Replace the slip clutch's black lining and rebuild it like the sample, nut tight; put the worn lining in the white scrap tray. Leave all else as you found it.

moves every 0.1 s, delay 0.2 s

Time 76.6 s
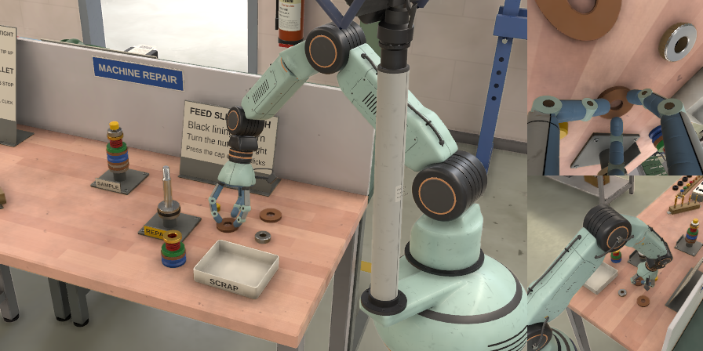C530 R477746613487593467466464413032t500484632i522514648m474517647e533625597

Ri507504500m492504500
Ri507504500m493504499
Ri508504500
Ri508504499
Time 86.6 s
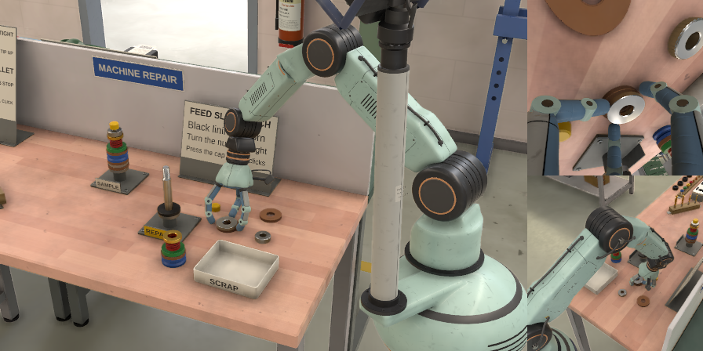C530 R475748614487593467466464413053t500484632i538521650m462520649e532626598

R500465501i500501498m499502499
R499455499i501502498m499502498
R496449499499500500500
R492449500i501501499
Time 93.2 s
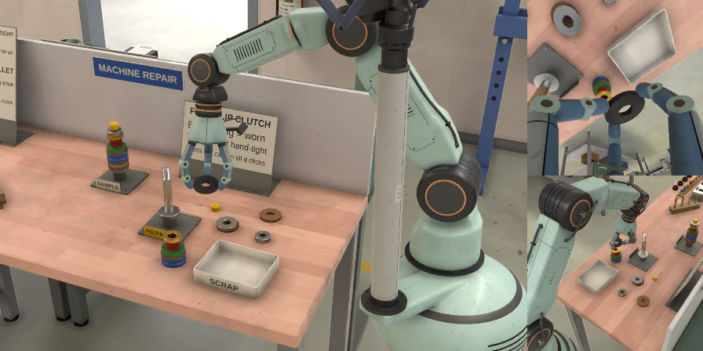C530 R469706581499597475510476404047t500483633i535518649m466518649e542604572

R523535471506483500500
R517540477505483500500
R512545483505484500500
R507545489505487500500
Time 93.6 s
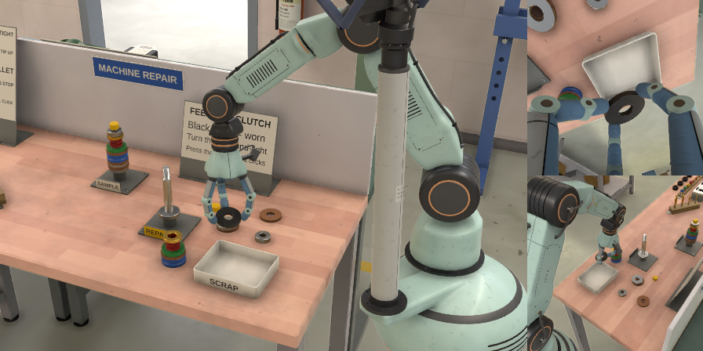C530 R477719570503599483533483407047t500483633i535518649m466518649e542603567

R503537494503490500500
R501523498502494500500
R500510499
hold
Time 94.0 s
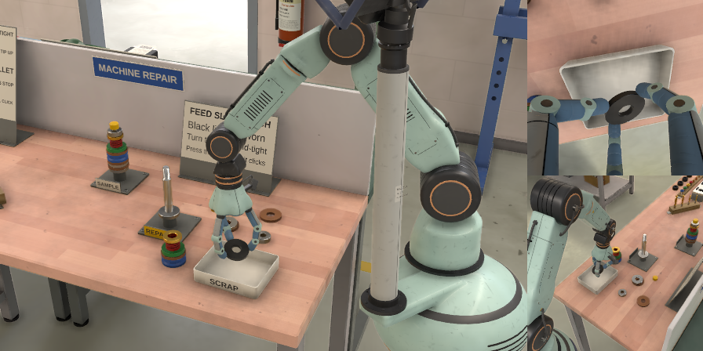C530 R480735567506599489547488413047t500483633i535518649m466518649e534608566

R500500500
hold
R500501501
R499508500
R499516499
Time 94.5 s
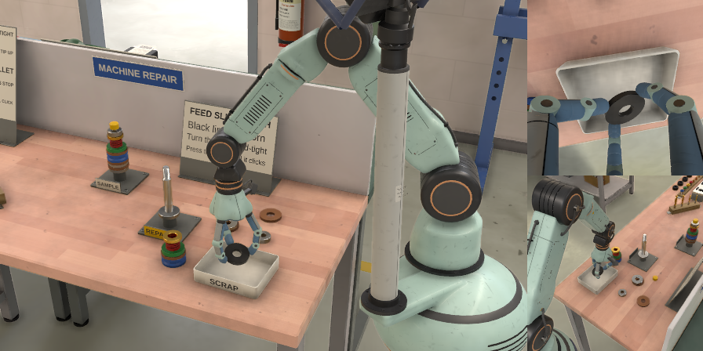C530 R480736567506599489547488413047t500483633i535518649m466518649e534608566

R499521499
R499522499
R500518500
R500511500
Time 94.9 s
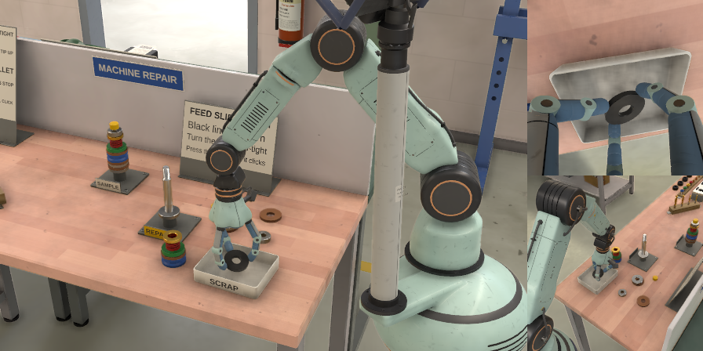C530 R479743566506599489547488413047t500483633i535518649m466518649e529613567

R500505500
hold
Ri493498499
hold
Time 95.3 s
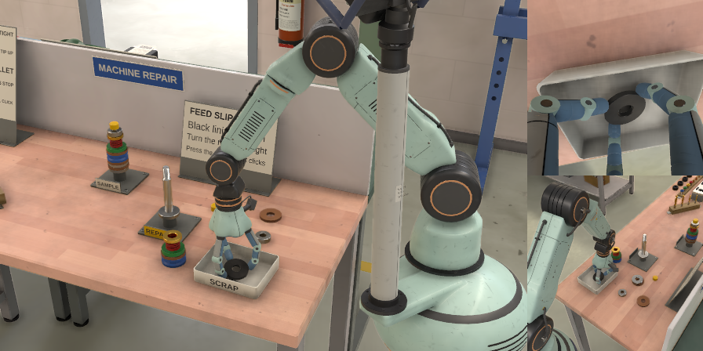C530 R479746566506599489547487413047t500483633i535518649m466518649e527614567

Rt500499500i504502500m494504500
Rt500499500i507504500m490505500
Rt500501500i509505500m490506500
Rt500501500i511506501m489506500
Ri510505501
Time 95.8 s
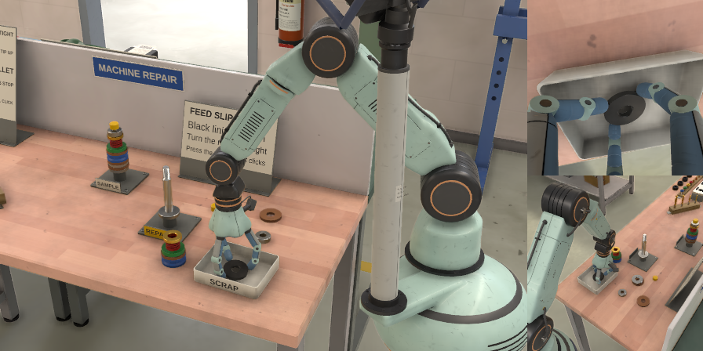C530 R479747566506599489547488413055t500482633i537520649m460522649e527614567

Ri507503501m497501500
Ri503501501m505497500
Ri498498501m507496500
Ri493496501m507496500
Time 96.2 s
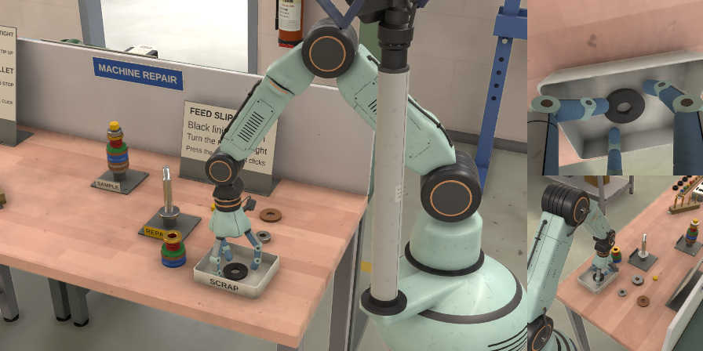C530 R479747566506599489547488413063t500483633i543523649m455525649e527614567

Ri493495501m506497500
Ri491494500m507496500
Ri489493499m504498500
Ri488493498m502499500
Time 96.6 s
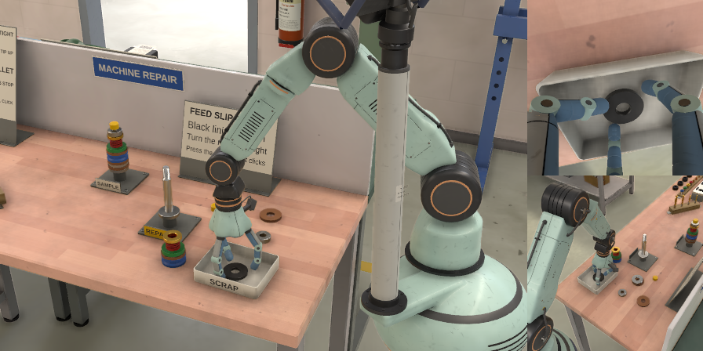C530 R479746566507599489547487413054t500483633i540522650m463520649e527614567

R499502500i489493498m500501500
R499498502m498501500
R499491503i499499500m496502501
R499481502i506505501m496501500
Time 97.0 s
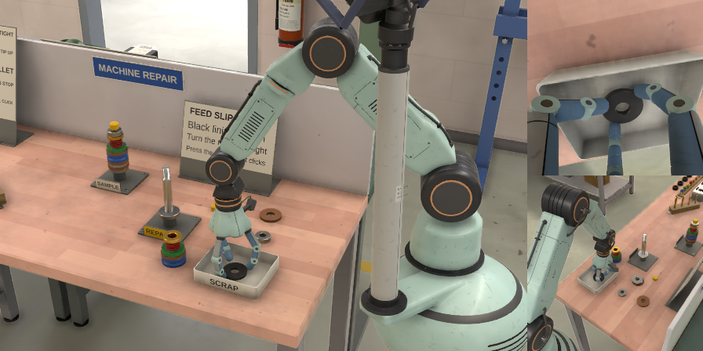C530 R479746567506599489547488413047t500483633i531515648m462521650e528614567

R500474501i509507500m498501499
R500477500i506506499m500501498
R500484499i504504498
R500492499m501500498
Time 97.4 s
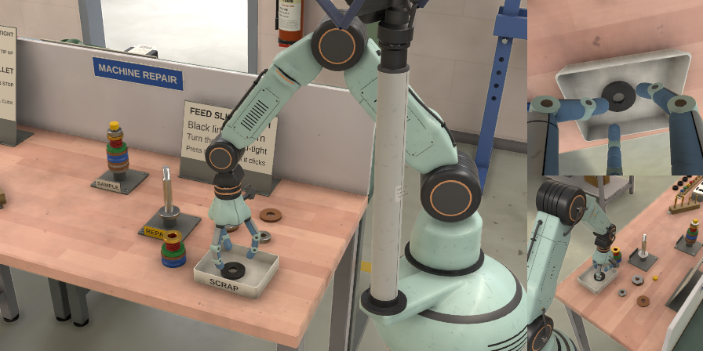C530 R479737567505599489547488412054t500483633i537520648m460522649e533609566

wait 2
Rt500499500m500501499
Rt500492506i505503501m495503501
Rt500472515i515509502m485509502
Rt500449516i525515501m476514502
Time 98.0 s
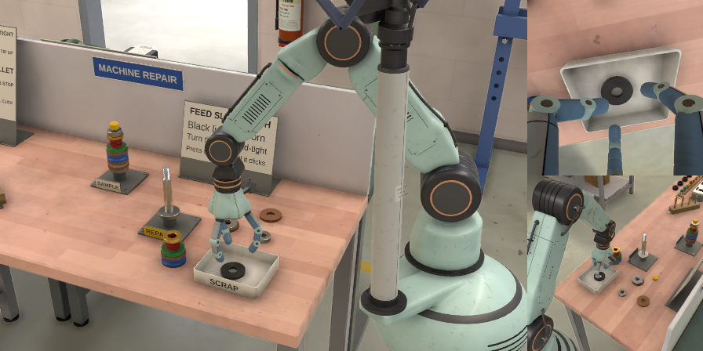C530 R479735567506599489547488413056t500482633i539522647m461522647e534608566

Rt500445508i526515499m476514500
Rt500464500i519511497m481511497
Rt500482496
Rt500493498
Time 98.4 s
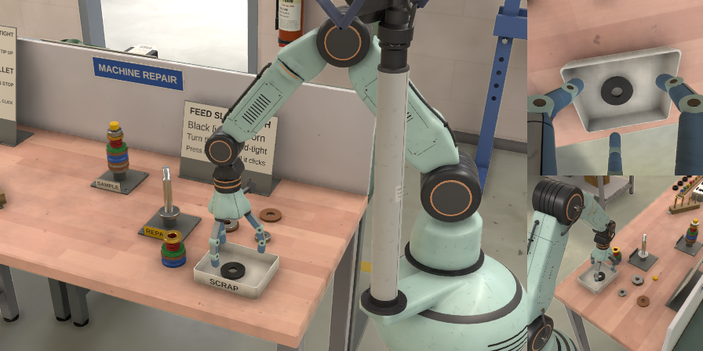C530 R479735567506599489547488413129t500429650i564537648m437536649e534608566

hold
hold
R502495505501502500500t500503500i497498500m503498500
R505489512501506500500t500513500i489494500m511494500
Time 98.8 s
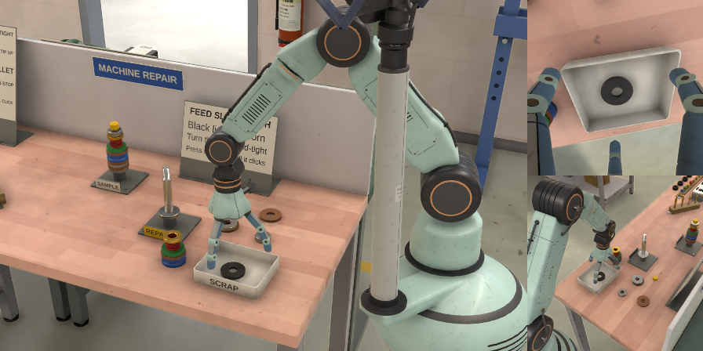C530 R479735567506599489547488413142t500418647i570541646m430540646e534608566

R511489527502511500500i489494500
R516492541502514500500t500510500i490494500m510494500
R519496549502515501500t500507500i490494500m510494500
R520500549503514500500t500506500i490494500m510494500
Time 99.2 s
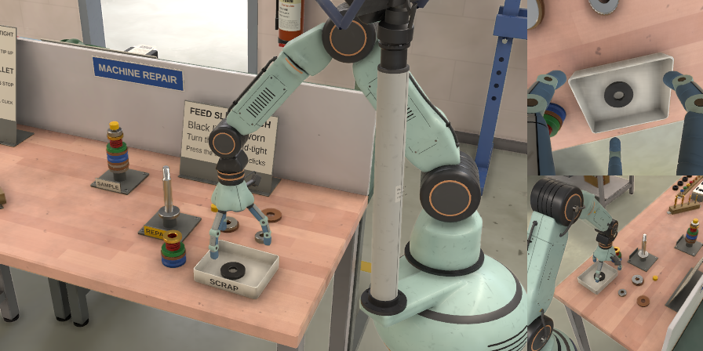C530 R482731576504599491536490407124t500429647i560535647m440535647e540605570

R520502550504515500500t500505500i490494500m510494500
R520503551504515500500t500506499i490494500m510494500
R520506550503516500500t500507500i490494500m510494500
R520510549503517500500t500508500i490494500m510494500
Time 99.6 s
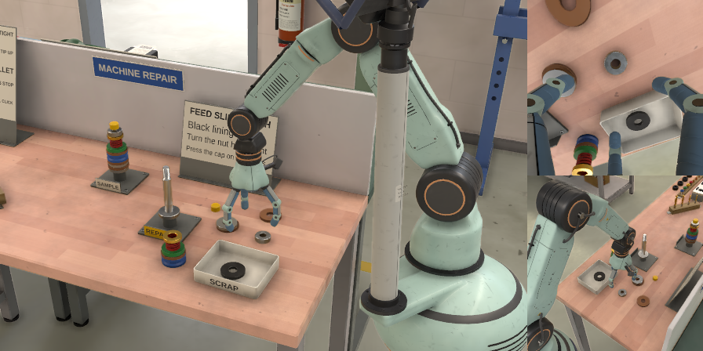C530 R491731597502600494515494401102t500436647i549528647m451528647e545605578

R518516545504517500500t500509500i490494500m510494500
R515520539504516500500t500509500i496497500m504498500
R509521525503512500500t500509500i496497500m505498500
R504518511502508500500t500510500
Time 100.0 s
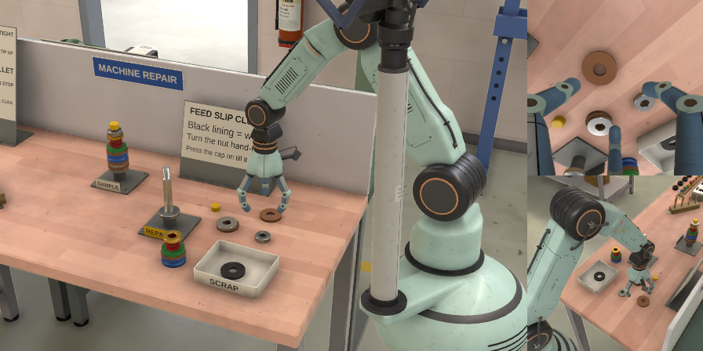C530 R499737618500600498489498401078t500446647i538522647m462521647e546608587

R501510503501504500500t500501499i496498499m504498499
Rt500508498i487493497m512493497
Rt500503500i497499500m503498500
Rt500511499i490494498m510494498
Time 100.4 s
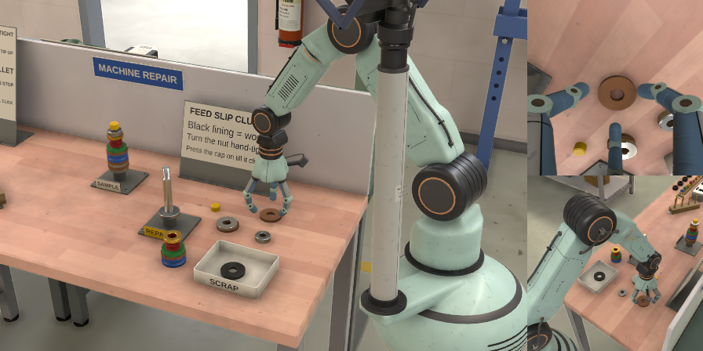C530 R501743623500600500479500402067t500454646i534520646m466520646e544611590

R500501499t500502501i506504502m494503502
R501505499m494503501
R501510499i507504501
R500511499
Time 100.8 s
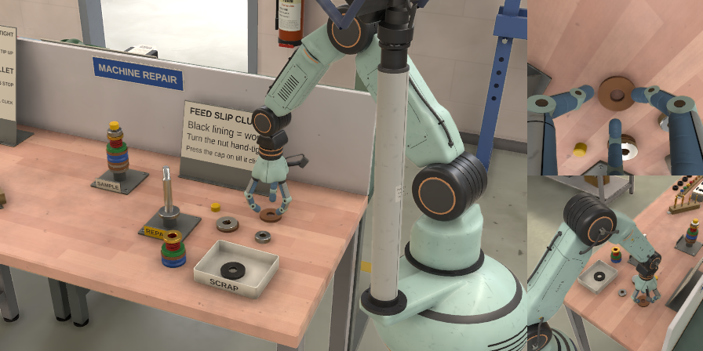C530 R501743623500600500479500402054t500462646i529517646m471517646e543611591

R500510499
hold
hold
hold
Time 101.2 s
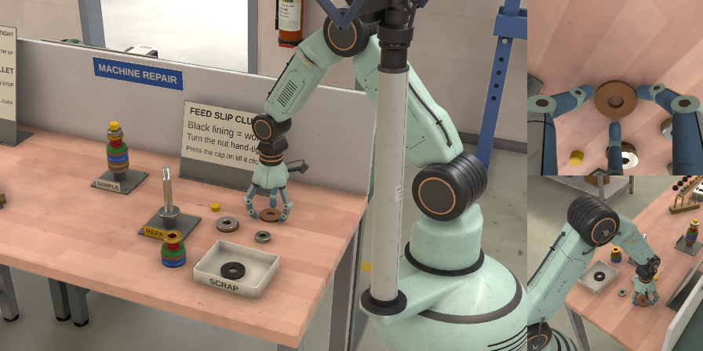C530 R501748622500600500479500402063t500460647i534520646m466520647e542613592

hold
hold
R499500501
hold
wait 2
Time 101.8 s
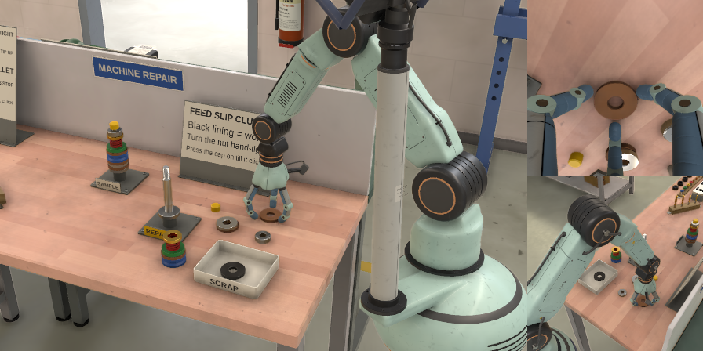C530 R501747623500600500479500402063t500460647i534520646m466520647e542614592

Rt500512500i490494500m510494500
hold
Rt500512500i490494500m511494500
Rt500504499i496497499m504498499
Rt500510496i487492495m513493495
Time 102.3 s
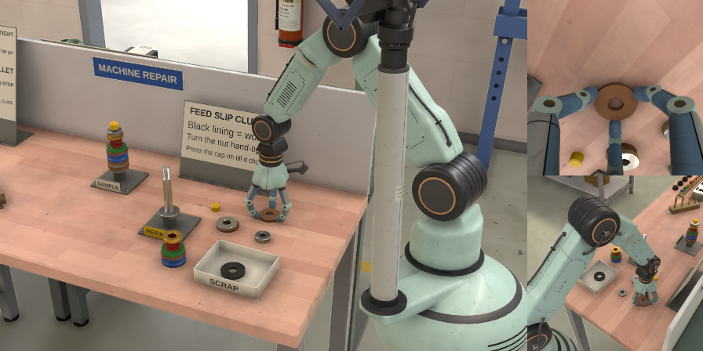C530 R501747623500600500479500402052t500467648i530518648m471517648e542613592

Rt500517493i478486490m521487490
Rt500520492i475485488m524486488
hold
Rt500516494i480488491m519489492
Rt500509497i488493496m511494496
R500503500500500500500i488493496m512493496
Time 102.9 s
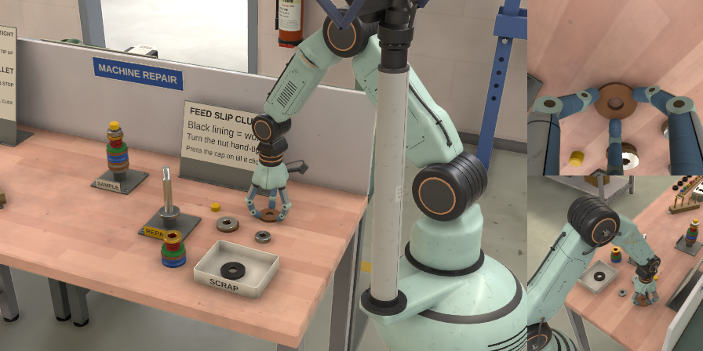C530 R501747623500600500479500402041t500472645i525515645m475514645e542613592

R500502500t500509497i487492495m513493495
R500500500t500510496i486492494m514492494
R500495500t500511496i485491494m515491494
R500487500t500512495i484491493m516491493
R500480499t500513495i483490492m517490492
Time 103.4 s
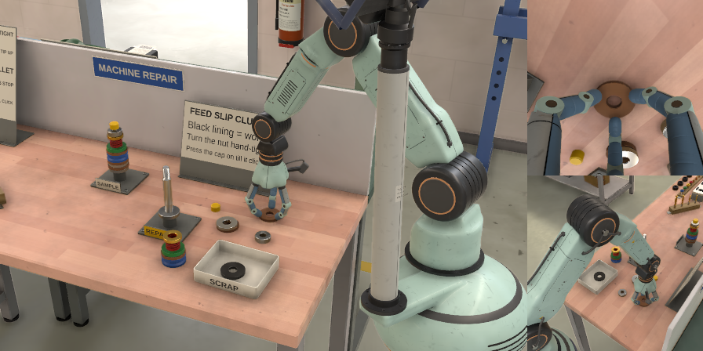C530 R501745623500600500479500402041t500472645i525514645m476514645e542613591

R499475499t500514495i482490492m518490492
R497469499t500515494i481489491m519489491
R495464499
R491459498
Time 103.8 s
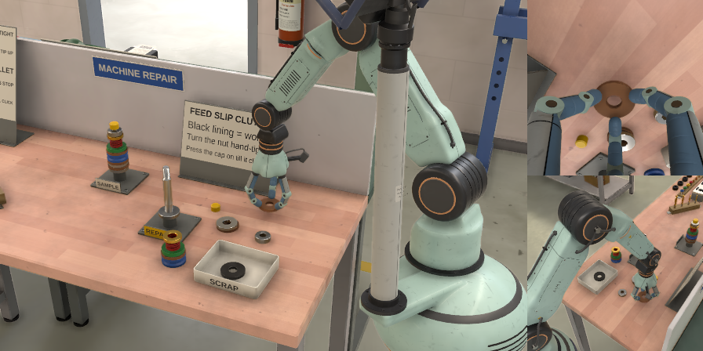C530 R500733622500600500479500402041t500472645i525514645m476514645e547607587

R486456497
R480456496
R474458495
R468462494
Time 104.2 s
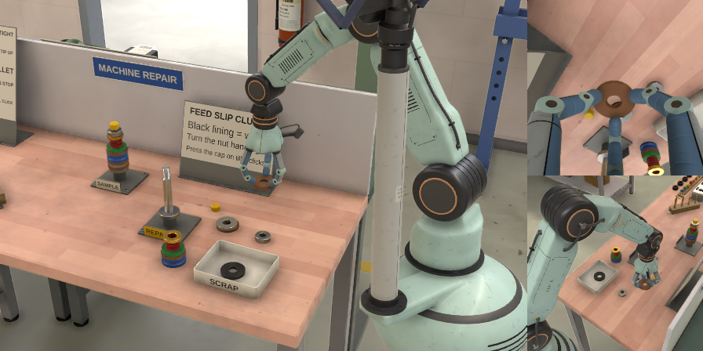C530 R493714621500600500479500402041t500472645i525514645m476514645e552602581

R463468492
R458473491
R456479492
R454484492
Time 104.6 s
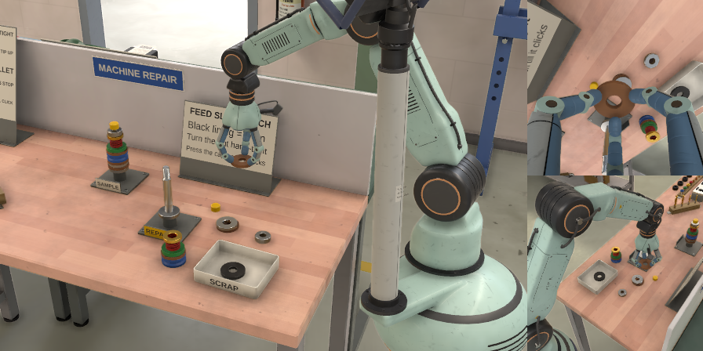C530 R478701618500600500479501402041t500472645i525514645m476514645e548603578

R453488491
R451492490
R451495490
R453499491
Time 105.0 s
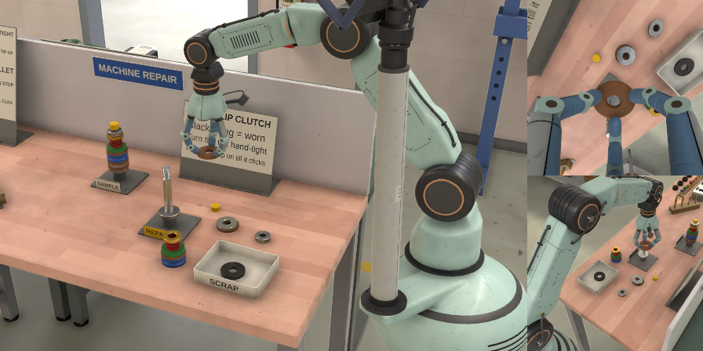C530 R458696614501600500479501402041t500472645i525514645m476514645e535612579

R457503492
R467508494
R481511497
R492509499
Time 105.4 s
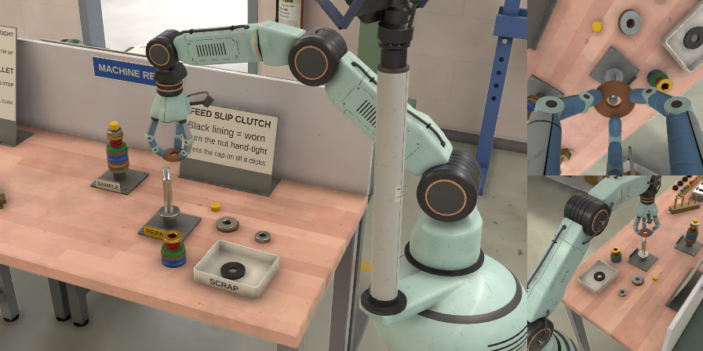C530 R438698611501600500479501402041t500472645i525514645m476514645e520627579

R498504500
hold
hold
R500505500
